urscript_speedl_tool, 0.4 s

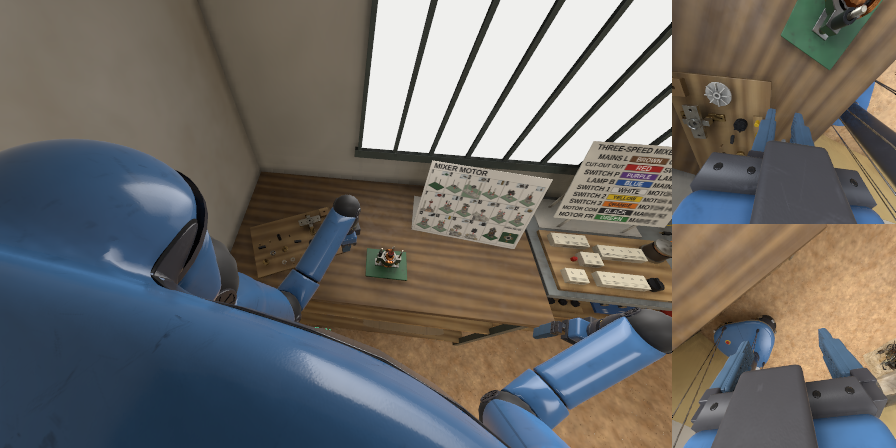R 592 720 76, 0 100 0, 87 0 -50, 94. L 32 783 403, 1 100 0, 23 0 -97, 25. Base. Head 30 58. Camera 921, 0 85 53, 100 0 0

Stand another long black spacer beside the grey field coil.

speedl(in_tool([0.000, 0.000, 0.000, 0.00, 0.00, 0.00]), a=5) # right
rq_move(0) # right
speedl(in_tool([-0.180, -0.130, 0.036, 0.00, 0.00, 0.00]), a=5) # left
rq_move(188) # left
set_base([0.000, 0.000, 0.000])
set_head([0.00, 0.00])
